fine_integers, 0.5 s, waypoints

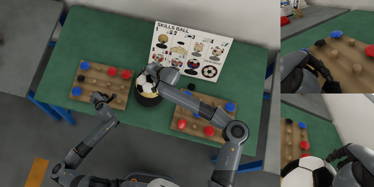R 642 86 1026, 0 -1 -100, 70 71 0, 66, tips 15 -10 123, 29 102 124, 6 44 75, -13 40 66. L 563 342 829, 35 -21 -91, -41 -91 5, 13, tips 16 -26 124, 25 -66 125, 6 -45 64, -14 -43 57. Base. Camera 103 66 2334, 32 5 -95, 14 -99 0
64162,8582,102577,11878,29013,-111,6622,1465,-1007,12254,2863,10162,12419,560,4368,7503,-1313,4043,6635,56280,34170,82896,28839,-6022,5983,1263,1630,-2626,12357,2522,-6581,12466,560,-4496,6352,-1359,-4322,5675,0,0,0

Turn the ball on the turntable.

63757,8479,102059,23454,20885,1,5113,2082,140,12527,2759,9220,12616,560,4369,7514,-1316,4048,6667,56330,34239,82693,28856,-6017,5938,0,1721,-3364,12152,2423,-5900,12306,560,-4498,6343,-1350,-4331,5677,-3,0,-9
